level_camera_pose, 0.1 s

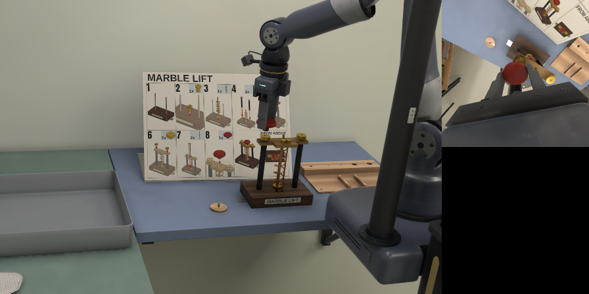R 165 578 1586, 0 100 -1, 45 1 89, 50. Base. Camera 805, 3 38 92, 100 -9 0
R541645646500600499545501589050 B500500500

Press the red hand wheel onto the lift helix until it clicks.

R550643651500600500545500589040
